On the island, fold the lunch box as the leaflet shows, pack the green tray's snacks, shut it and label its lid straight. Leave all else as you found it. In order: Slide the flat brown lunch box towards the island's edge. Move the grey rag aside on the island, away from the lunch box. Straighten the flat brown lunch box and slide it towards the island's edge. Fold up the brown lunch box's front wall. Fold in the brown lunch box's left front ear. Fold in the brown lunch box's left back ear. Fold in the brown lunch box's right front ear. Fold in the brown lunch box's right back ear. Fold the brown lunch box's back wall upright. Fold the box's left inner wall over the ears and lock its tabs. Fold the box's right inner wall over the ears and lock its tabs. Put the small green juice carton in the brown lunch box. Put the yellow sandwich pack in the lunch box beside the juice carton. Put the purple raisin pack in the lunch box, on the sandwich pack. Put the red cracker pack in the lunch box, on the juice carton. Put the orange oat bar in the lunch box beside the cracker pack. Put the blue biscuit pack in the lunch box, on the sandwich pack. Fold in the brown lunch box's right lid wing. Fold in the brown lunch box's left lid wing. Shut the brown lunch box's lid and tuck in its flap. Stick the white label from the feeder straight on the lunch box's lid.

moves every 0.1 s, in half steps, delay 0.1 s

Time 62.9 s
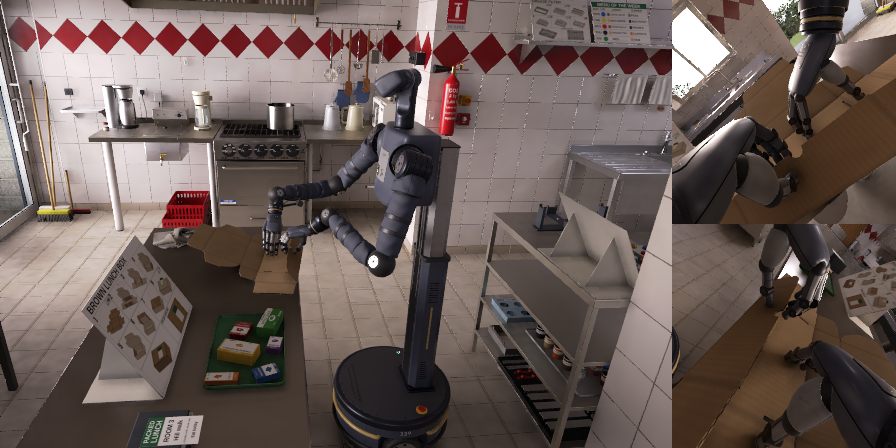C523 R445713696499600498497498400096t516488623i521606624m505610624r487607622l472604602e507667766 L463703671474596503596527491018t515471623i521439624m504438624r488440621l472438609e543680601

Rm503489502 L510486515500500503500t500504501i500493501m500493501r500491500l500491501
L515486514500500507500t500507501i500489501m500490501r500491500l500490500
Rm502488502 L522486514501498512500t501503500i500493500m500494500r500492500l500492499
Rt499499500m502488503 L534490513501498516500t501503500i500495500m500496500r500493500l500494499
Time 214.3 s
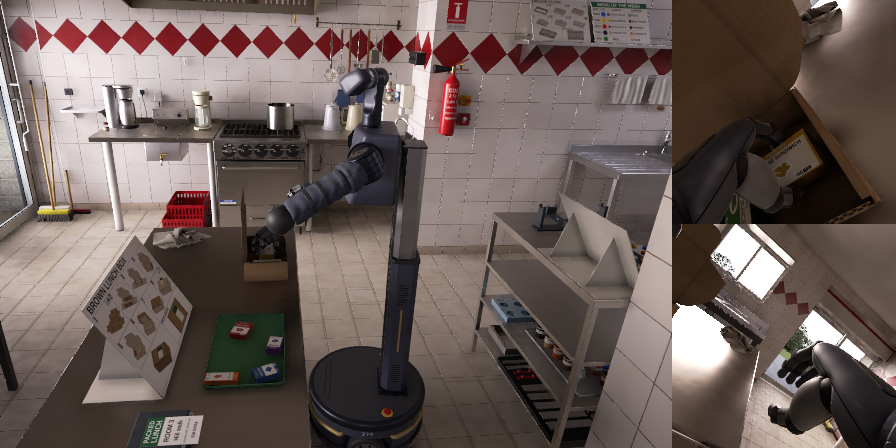C523 R459687760434574492426433490035t515522624i521573625m504572625r487573622l472575609e586652780 L438708673500600500599500513051t516486625i524419626m506420625r490457556l478458551e461643597

L502518499t500490499i499505500m500506499
L500510500t500497500i500502500m500502500
Lt500501500i500499500m500499500
Lt500502500i500497500m500498500
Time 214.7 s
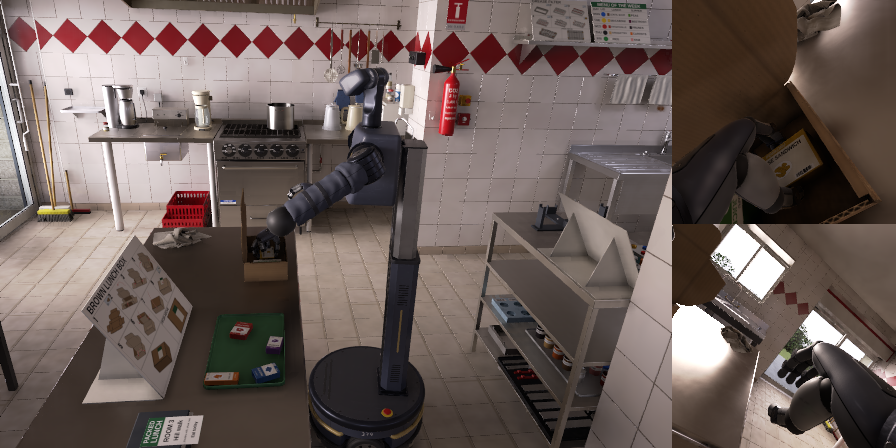C523 R460687760434574492426433490035t515522624i521573625m504572625r487573622l472575609e586652780 L439710673500600500599500514055t516488625i524418626m506418625r490457556l478458551e462644597

Lm500498500
hold
Lt500503500i500499500m500497500
Lm500498500
Lt500505500i500497500m500497500r500501502l500501501
Lr500502506l501503503
Lm500498500r500501505l500501504
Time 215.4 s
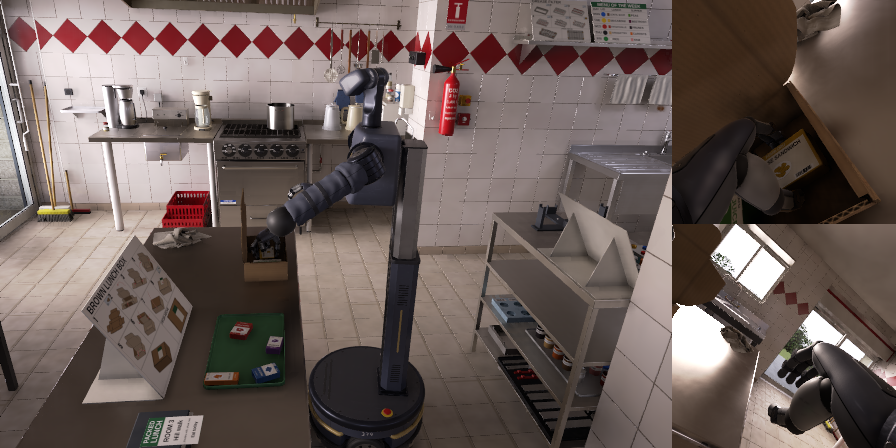C523 R459687760434574492426433490035t515522624i521573625m504572625r487573622l472575609e586652780 L439710673500600500599500513063t515492625i524415626m506414625r490458557l478459551e462644597

Lr500501503l500501503
Lr500500502l500499504
Lr500500502
Lr500500502l500500502
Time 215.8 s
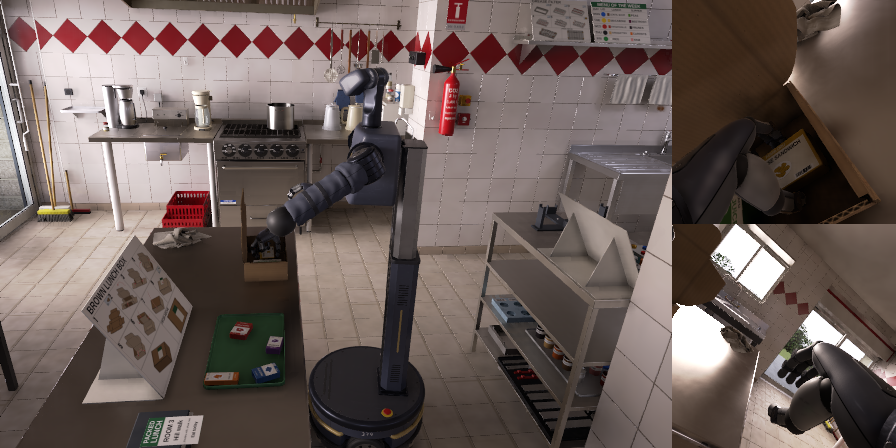C523 R459687760434574492426433490035t515522624i521573625m504572625r487573622l472575609e586652780 L439710673500600500599500513065t515494625i524414626m506413625r490459562l478460556e462644597

Lr500500502l500500501
Lr500500502
L500496500r500500502l501500501
L500472500r500500502l501501502
L499446496500498500500
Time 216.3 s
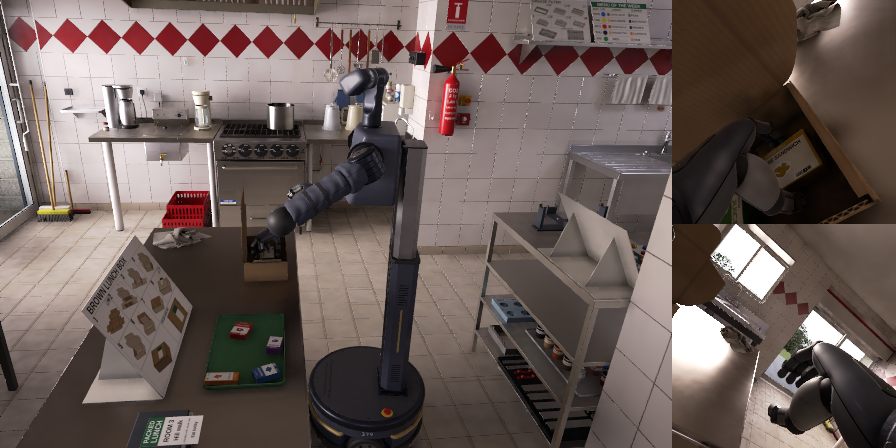C523 R459687760434574492426433490035t515522624i521573625m504572625r487573622l472575609e586652780 L439710673500600500599500513065t515494625i524414626m506413625r490459565l478460558e461643597

L502438474498490501500e483454483
L505444448498482501500i500499500e482436471
L507454422498474501500e489426456
L510462403498468501500m500499500e510446442
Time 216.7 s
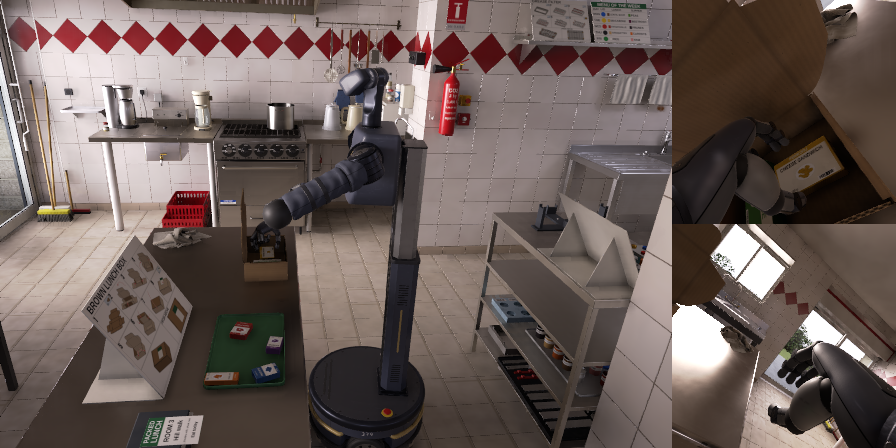C523 R459687761434574492426433490035t515522624i521573625m504572625r487573622l472575609e586652780 L439697665499600500597501523065t515494625i524413626m506413625r490459566l479461560e458631590

L514470395498468501500
L516476394497468500500t500501500i500499500m500499500
L516482394497468500500
L518486393498470501500m500499500
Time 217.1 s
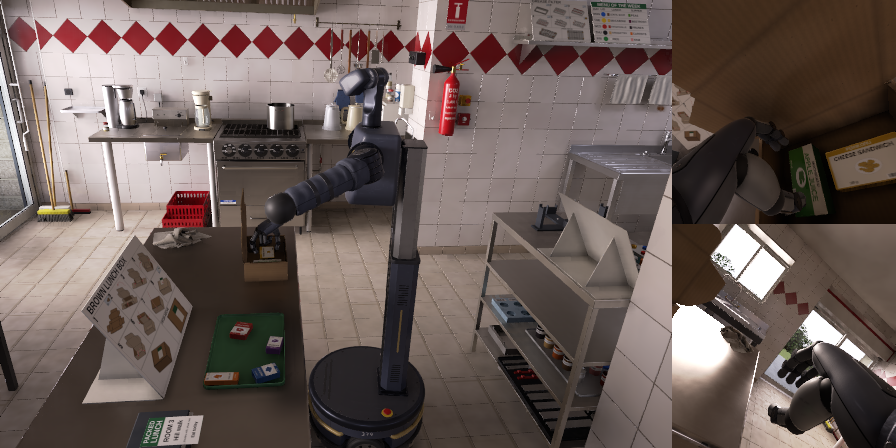C523 R460687760434574492426433490035t515522624i521573625m504572625r487573622l472575609e586652780 L442691643499600498589502545067t515494625i524412626m506412625r490459566l479461560e467625574

L518490393498472501500
L519492391500474500500t500501500i500499500m500499500
L520496393500474500500
L520498393500474500500m500499500
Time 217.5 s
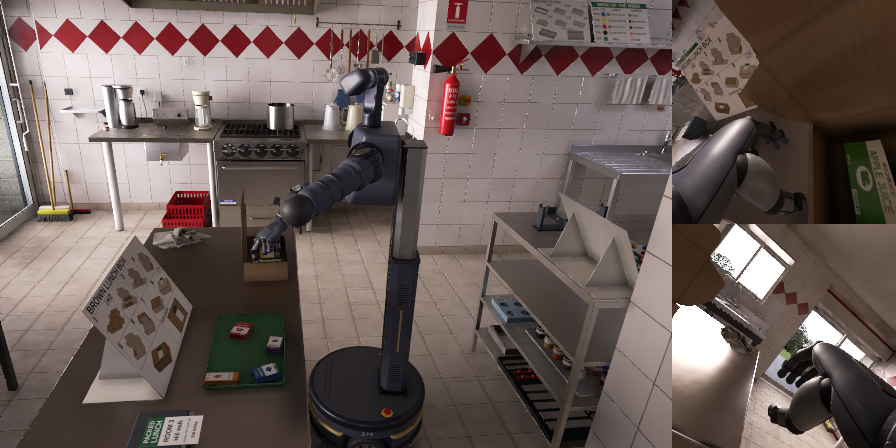C523 R459687760434574491426433490035t515522624i521573625m504572625r487573622l472575609e586652780 L446689619498600498578502562068t515495625i524411626m506411625r490459566l479461560e483620558

L520498393500474500500
L520500393500474500500t500501500i500499500m500499500
L520502393500476500500
L519502391500476500500t500502500m500499500
